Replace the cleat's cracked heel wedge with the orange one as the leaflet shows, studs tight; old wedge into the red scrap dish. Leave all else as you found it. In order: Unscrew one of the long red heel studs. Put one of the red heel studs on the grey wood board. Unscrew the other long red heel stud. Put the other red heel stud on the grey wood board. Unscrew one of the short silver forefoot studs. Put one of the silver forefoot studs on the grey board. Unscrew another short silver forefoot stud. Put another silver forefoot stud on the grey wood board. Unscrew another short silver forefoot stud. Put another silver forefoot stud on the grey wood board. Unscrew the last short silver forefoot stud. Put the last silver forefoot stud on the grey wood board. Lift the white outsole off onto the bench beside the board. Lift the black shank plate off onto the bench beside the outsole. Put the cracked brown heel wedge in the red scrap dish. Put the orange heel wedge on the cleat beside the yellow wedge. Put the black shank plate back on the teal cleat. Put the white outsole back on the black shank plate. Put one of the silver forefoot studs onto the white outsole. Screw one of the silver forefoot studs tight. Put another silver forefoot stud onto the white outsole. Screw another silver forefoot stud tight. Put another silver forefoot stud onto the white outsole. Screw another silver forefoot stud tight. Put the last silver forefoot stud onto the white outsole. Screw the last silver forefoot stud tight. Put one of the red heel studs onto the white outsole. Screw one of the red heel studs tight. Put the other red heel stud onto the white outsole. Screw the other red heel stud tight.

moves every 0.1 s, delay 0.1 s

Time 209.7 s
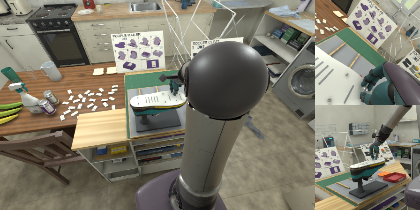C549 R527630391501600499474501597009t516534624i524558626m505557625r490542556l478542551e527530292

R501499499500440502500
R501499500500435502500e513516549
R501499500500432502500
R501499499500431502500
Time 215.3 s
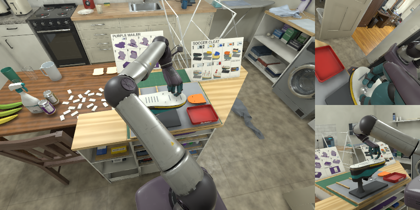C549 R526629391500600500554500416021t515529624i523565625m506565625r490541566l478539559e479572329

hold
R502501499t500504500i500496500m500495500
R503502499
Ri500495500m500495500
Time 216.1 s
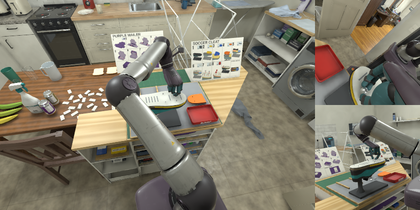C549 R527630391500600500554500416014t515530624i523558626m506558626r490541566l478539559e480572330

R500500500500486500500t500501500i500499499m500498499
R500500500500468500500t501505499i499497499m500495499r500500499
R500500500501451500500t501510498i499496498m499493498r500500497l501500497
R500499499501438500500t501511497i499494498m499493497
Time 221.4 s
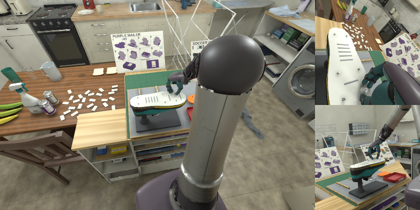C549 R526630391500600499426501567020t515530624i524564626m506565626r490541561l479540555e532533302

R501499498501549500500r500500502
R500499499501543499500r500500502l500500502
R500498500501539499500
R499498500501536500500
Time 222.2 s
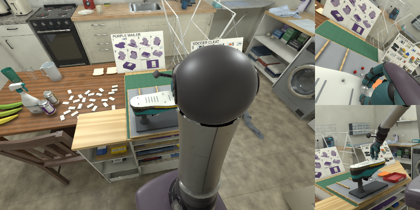C549 R526630390499600499516501599021t515529624i524565626m507565626r490540566l479539559e520530289

R501498500500545499500
R501498500501553499500
R501498500501562499500
R500498500500568498500
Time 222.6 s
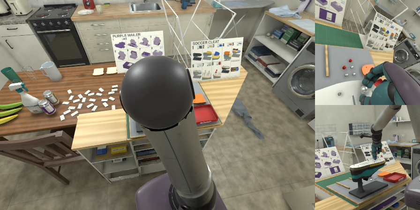C549 R527630391498600499560502580021t515529624i524565626m507565626r490540566l479539559e502535291

R500499500500570499500
R500500499499571499500
R500501499499571500500
R500501499499571501500
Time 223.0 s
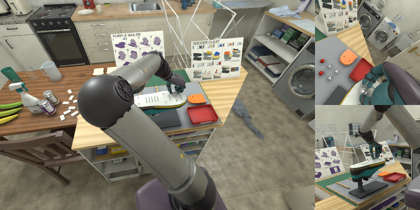C549 R527629391500600501599500516021t515529624i524565626m507565626r490540566l479539559e480550301

R500502499499571501500
R501502499499571501500
R501502498498562501500
R501501499498542502500
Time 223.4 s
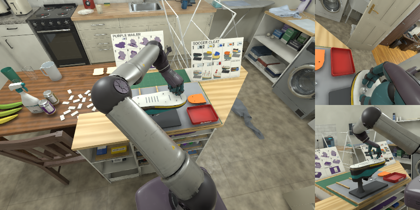C549 R527629391501600502580500440021t515529624i524565626m507565626r490540566l479539559e477565320

R501501499
hold
hold
hold
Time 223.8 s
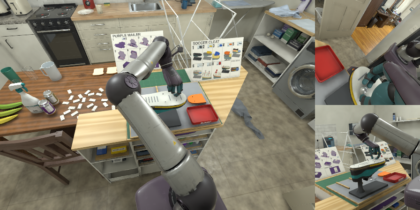C549 R527629391500600500554500416021t515529624i524565626m507565626r490540566l479539559e481570329

R501501499t500503500i500496500m500496500
R502502499t500505500i500494500m500494500
hold
Rt501500500i500494500m500494500
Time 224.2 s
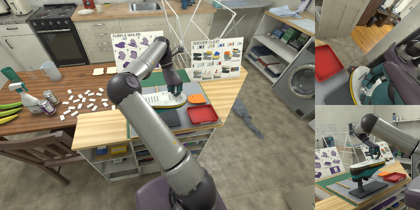C549 R527630391500600500554500416016t515531624i524562626m507561626r490540566l479539559e481570329

Rt500499500i500494500m500494500
R502500499500498500500i500496500m500499500
R501500500500493500500t501507499i499498499m500498499
R500500500500486500500t501513497i499498498m499497497r500500497l500501498
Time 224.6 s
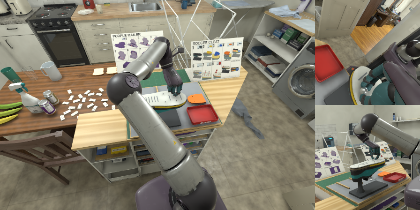C549 R527630391499600500554500416013t514529625i524557626m507557626r490540566l479539559e481570330

R500500500500468500500t502515496i498496498m499495497l501500497
R501499499501451500500t501513496l501501497
R501499499501438500500i499493498m500493498r500500497l501501498
R501499499500432500500t500511497i499493498m500494498l501501498
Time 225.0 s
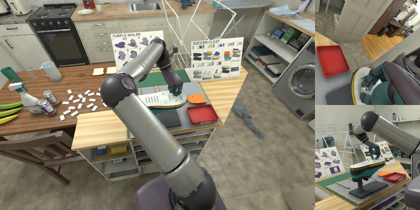C549 R527630391499600500576501435010t516533624i524558626m506558625r490540563l479539556e478566323

R501499499500430499500t499512497r500500497l500500498
R501499499500429499500r500500497l500500498
R500499499501429499500l500500498
R500500498501429500500r500501497l500501498
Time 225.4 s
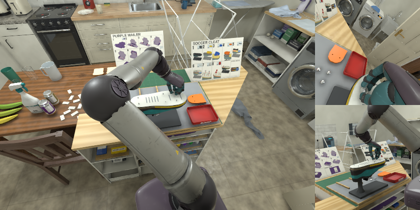C549 R527630391499600499600501506010t516532625i524557626m506557626r491540560l479540554e479553304

R500500498501429500500
R500501498501431500500
R500500498501440500500r499501499l500501499
R500500498501451500500
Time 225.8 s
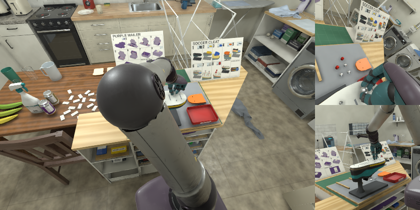C549 R527630391499600499566501575009t516533625i524558626m506557626r491541557l479541552e498537292

R500500498501459500500
R500500498501463501500t498512496r500501499
R501500497501465501500
R501500497501466501500
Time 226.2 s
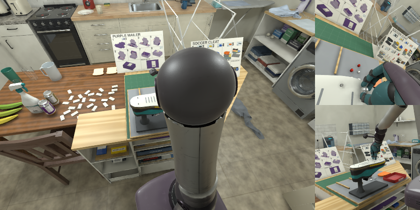C549 R526630391500600499520501598009t515533625i524558626m506558626r490542557l478542551e518530290

R501500498501466500500
R501500498500465501500
R501500498500460501500
R501500498500455502500
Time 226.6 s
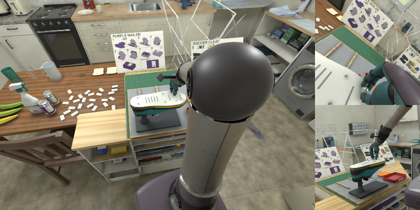C549 R526630391501600499482501598009t514534624i524558626m506558626r490542556l478542551e528530291

R501500498501449502500
R501500498501442502500
R501500498500435502500t500510497i498492497r500501499e516516548
R501500498500431502500
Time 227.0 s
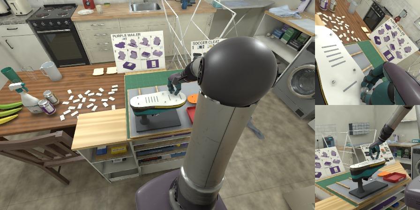C549 R526630391501600500434501575009t514534624i524558626m506559626r490542556l478542551e533532299

R501500498500429502500m500492497
R502500498500429501500
R502499498499429501500i499495498
R502500499499430501500
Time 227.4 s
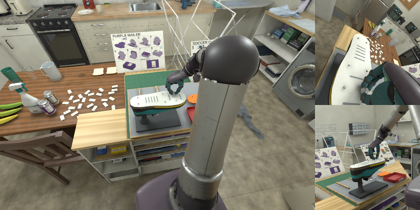C549 R526630391501600501400500507010t514532624i523557625m506557626r490543556l478542551e538538315

R502500499498430501500
R502500499499430500500
R502499499499436500500
R502499499499456500500e489516520
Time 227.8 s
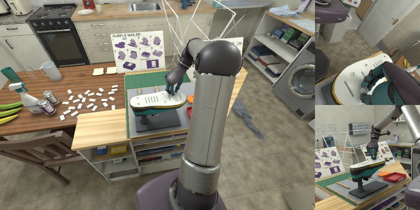C549 R526630390500600501425501434010t514532625i524557625m506557626r490543556l478542551e540547329

hold
R501500499499491500500
hold
R501500499
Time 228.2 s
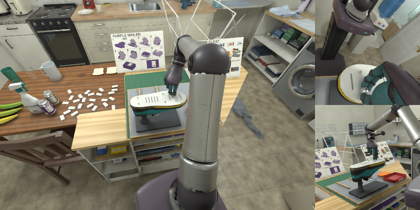C549 R527630390499600500455500411010t514532625i524557625m506557626r490543556l478542551e537551333

hold
Rm500494497
R501499499t500505499i500498500m500497499
R501498499t500499500i500501500m500501500
R501498499500504500500t500497500i500503500m500503500
R501498499500510500500t500495500i500504500m500504500
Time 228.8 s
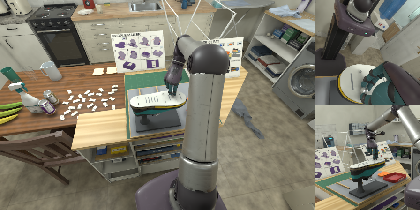C549 R526630391499600500456500410012t514531625i524558626m506559626r490543556l478542551e537551334

R500499499500527500500t500495500i500507500m500507500r500499502l500499502
R500499499500545500500t501498500i500505500m500506499r500498506l500499503
R500499498500560500500t501501500m500503500r500499504l501497504
R501499498500568500500r500497504l501499505
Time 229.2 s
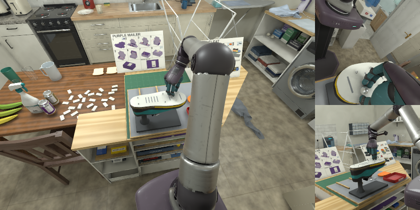C549 R526630391500600500429500429023t514527625i524564626m506566626r490541559l478541553e538549331

R501499499500572500500m500499500r500498504l500500503
R500499499500573501500l500500503
R501498499500573501500
R501498499500573501500r500500502l500500502
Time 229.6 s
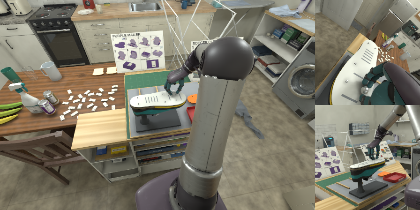C549 R526630391500600500400500500021t515529625i524565626m506565626r490539564l479539558e539541319

R501499499500572500500l500500502
R501499499500572500500r500501501
R501499498501565500500r500501501
R501499498501556499500
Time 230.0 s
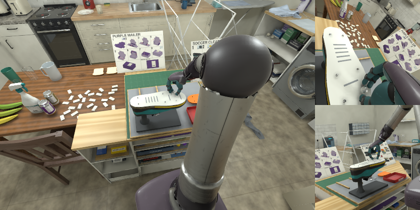C549 R526630391500600498431501573021t515529625i524565626m506565626r490540565l478539560e535533303

R501499498501547499500
R500498499501542499500
R500498500501538499500
R499498500501536500500
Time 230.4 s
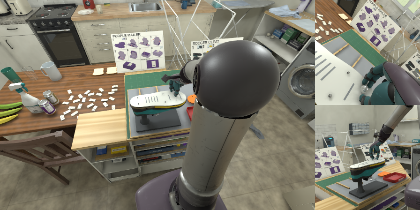C549 R527630390500600498479502598021t515529625i524565626m506565625r490540566l478539560e530530292

R499498500502534500500e474500493
R499499500501534500500
R500499500501537499500
R501499501500541499500
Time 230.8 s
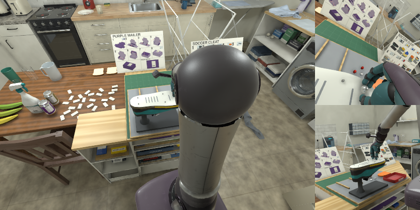C549 R526630390499600499517501599021t515529625i524565626m506565625r490540566l478539560e522530289

R501498501501545499500
R501498500501552499500
R501498500501560499500
R501498500500567499500
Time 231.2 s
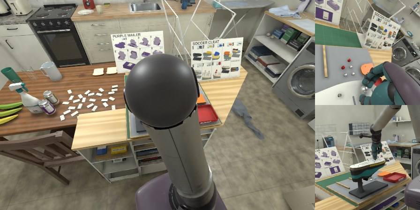C549 R527630391499600499564501577021t515529625i524565625m506565625r490540566l478539560e506533291

R500499500500571499500
R499500499499572500500
R500501499499572500500
R500502498499572501500
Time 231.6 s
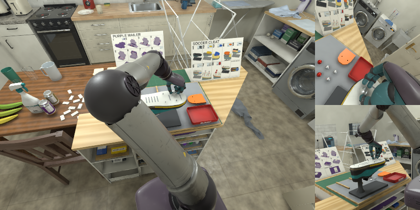C549 R527629391500600501600500500021t515529625i524565625m506565625r490540566l478539560e482551305

R500502498499572501500
R500502499498556501500
R501502499498534501500
hold
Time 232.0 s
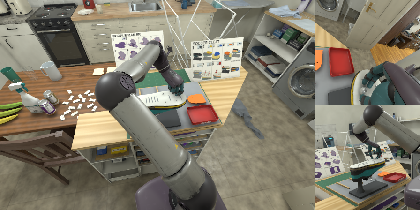C549 R527629391501600501581500441021t515529625i524565625m506565625r490540566l478539560e479561318

hold
R501500499
R501500500500501501500
hold
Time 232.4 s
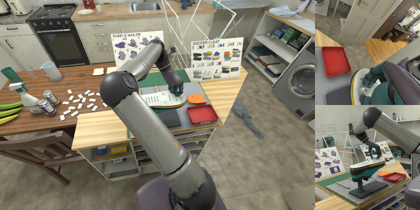C549 R527630391500600500576500435021t515529625i524565625m506565625r490540566l478539560e480563322

R501500499
Rt500506500i500495500m500495500
R501501499
Rt500506500i500494500m500495500
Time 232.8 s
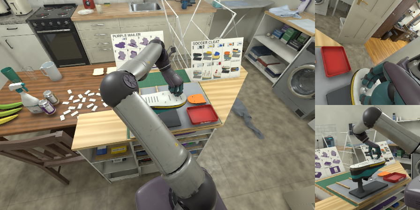C549 R527630391500600500576500435017t515531625i524562626m506563626r490540566l478539560e481563322

Rt500500499i500494500m500495500
Ri500499500m500495500
R502500499500499500500m500494499
R501500500500497500500t501508499i499497499m500499499l500500499
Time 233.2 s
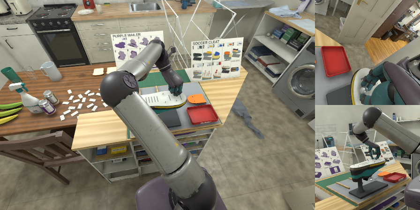C549 R527630391500600500576500435013t514530624i524559626m506557626r490540566l478539560e480563323

R501500500500492500500t501513497i499494498m500499498r500500497l501500497
R501500500500482500500t501511498i499495499
R502500499500464500500t501510497i499495498m500497498r500500497
R502499499500447500500r500500497l500500498
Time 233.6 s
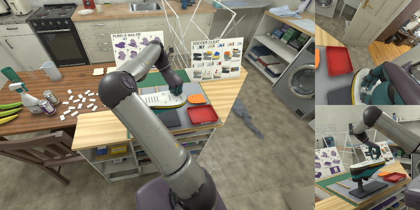C549 R527630391500600500583500445011t515533624i524558626m506558625r490540563l479539557e480562321

R501499499500435500500i499495498l500500498
R501499499500430500500r500500497l500500498
R501499499501429500500t501511497i499494498m500496498r500500497l501501498
R501500499501428500500t501513497l501501498
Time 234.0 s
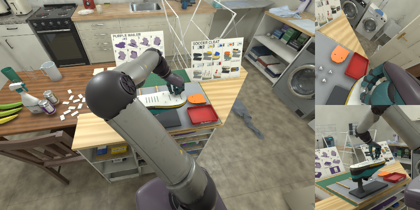C549 R527630391499600499599501512010t515533624i524558625m506558625r491540560l479539555e482551305

R500500499501428500500t501513496i498493498m500495498r500501497l500501498
R500500499501431500500m500496499l500500498
R500500499501441500500l500501498
R500500498502451500500r499501499
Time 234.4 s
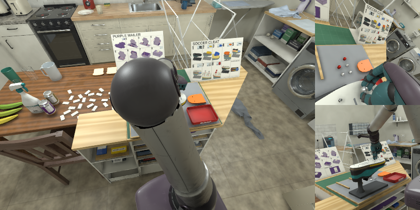C549 R526630391499600498555502583010t515533624i524559626m506558625r491541557l479541552e506534291

R500500498502458500500
R500500498501462501500
R500500498501464501500t500511497m500495498r500501499l500501499
R501500498500465500500
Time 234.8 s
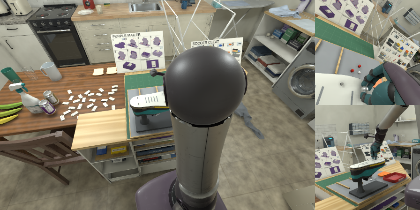C549 R526630391500600499518501598010t515534624i524559626m506558625r490542557l479541551e519530289

R501500498500466500500
R500500498500464501500
R500500498500461501500
R500500498500456502500
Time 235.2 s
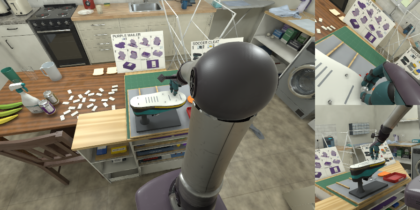C549 R526630391501600499479501598010t515534624i524559626m506558625r490542556l478542551e528530291

R500500499500451502500
R500500498500443502500
R500500498500436502500i499491497r500501500
R500500498500431502500
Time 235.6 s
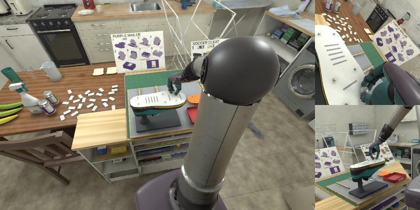C549 R526630391502600500424501564010t515534624i524559626m506559625r490542556l478542551e535532302

R501500498499428503500e519525556
R501500498499428502500
R501500498499428502500
R501500498499428501500
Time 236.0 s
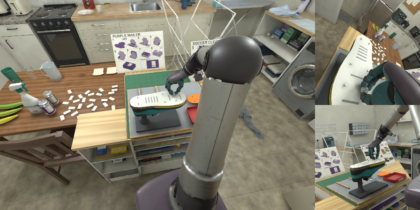C549 R526630391501600501400501500010t514533624i525558626m506558625r490543556l478542551e540538314

R502500498498428501500
R502500498498428500500
R502500498498435500500
R501499498498455500500
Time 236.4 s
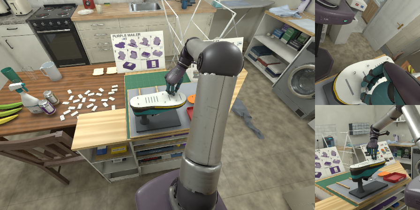C549 R526630391500600502431501428010t514533624i525557626m506558625r490543556l478542551e541547328

R501499498498476500500
hold
Rt502511497i498494498m500496498
Rt502512497m500495498
